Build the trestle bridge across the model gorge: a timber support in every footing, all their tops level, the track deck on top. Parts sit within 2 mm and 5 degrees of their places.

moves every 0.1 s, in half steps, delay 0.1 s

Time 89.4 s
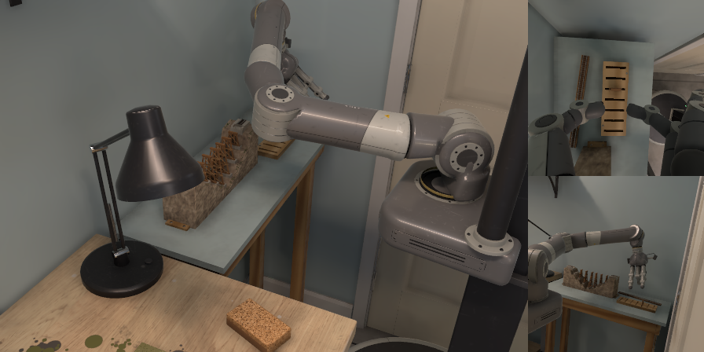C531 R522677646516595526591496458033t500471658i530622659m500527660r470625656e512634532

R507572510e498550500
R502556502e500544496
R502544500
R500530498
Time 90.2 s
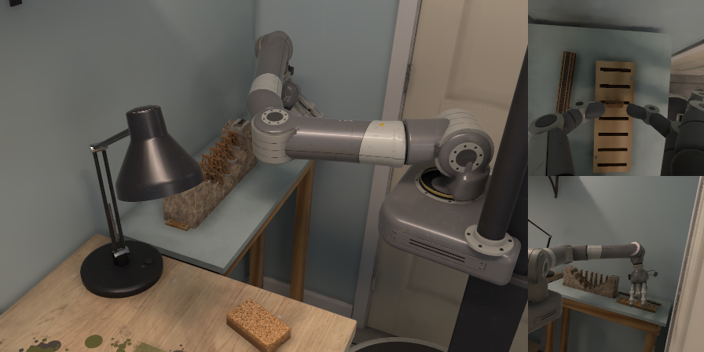C531 R523696648516595526590496458033t500471658i530622659m500527660r470625656e512646532

R500500500
hold
hold
Rt500505500i500502498m500495500
hold
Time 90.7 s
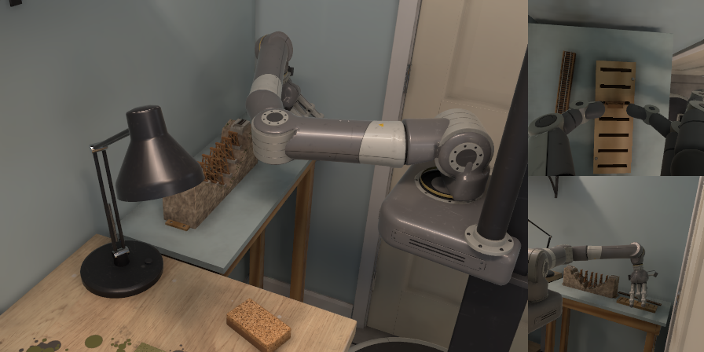C531 R523696648516595527590496458031t500471658i530622659m500526660r470625656e512646532

Rt500505500m500495500
Rt500504500i500503497m500495500
R500500500m500495500
Rt500503500m500495500
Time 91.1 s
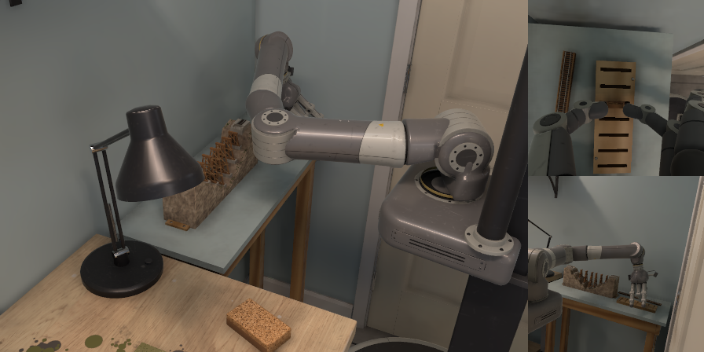C531 R523696648516595527590496458019t500477658i530621660m500519660r470625656e512646532

Rt500504499m500495500
Rt500500499m500498499r500499501
Rt500502498i500501499m500495497r500496504
Rt500503497i500497502m500492495r500493506
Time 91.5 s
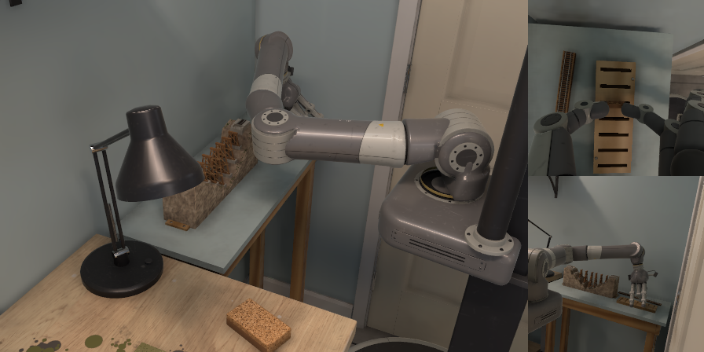C531 R523696648516595527590496458018t500477658i530621661m500518661r470624657e512646532

Rt500504497i500493505r500493506
Rt500506497i500493505m500491496r500492506
R500494500i500496503r500492506
R500480500i500499500r500492506
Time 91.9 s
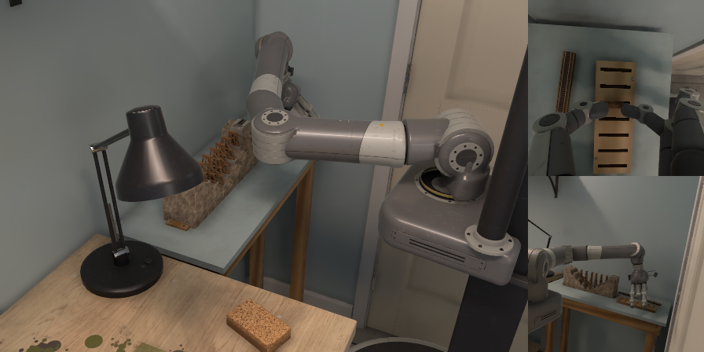C531 R523695648517595527590496458018t500476658i530608670m500518660r470615665e512645532

R500462500i500501499r500492505
R500442500i500501499r500492505
R500422500r500492505e502450506
R500406500r500492505e504440508
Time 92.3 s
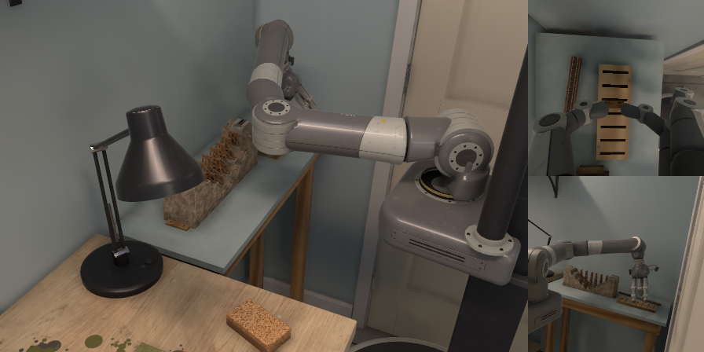C531 R523683648516595527591496458018t500476658i530603673m500518660r470605671e512637533

R496400492e504440502
R489408479
R478434459
R465456440
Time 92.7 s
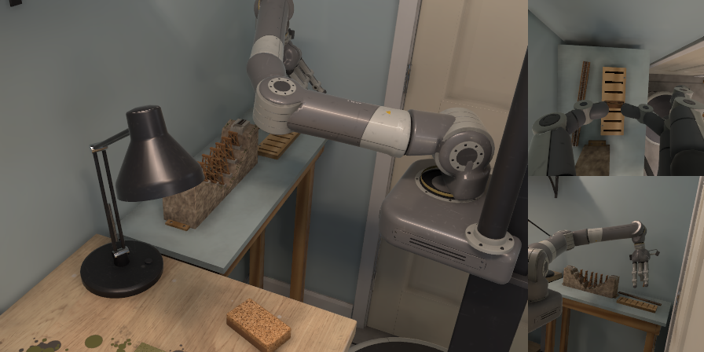C531 R521664643516595527591496458018t500476658i530603673m500518660r470599675e513625530

R456476424
R449492412
R447500409e502516418
R445502407e504520422
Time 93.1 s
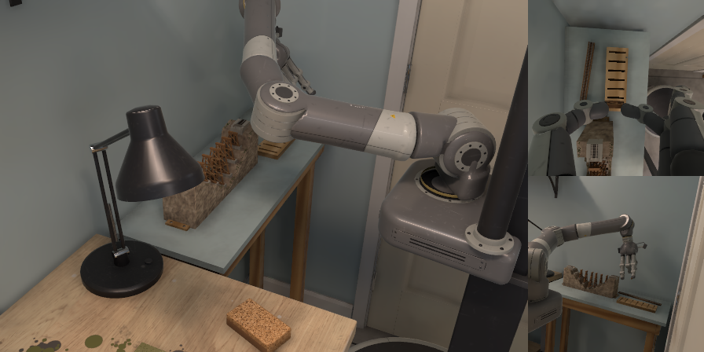C531 R510661625516595527591497458018t500476658i530603673m500518660r470599675e513625513

R447502407
R447500409500500500500
R447502409
R445500407
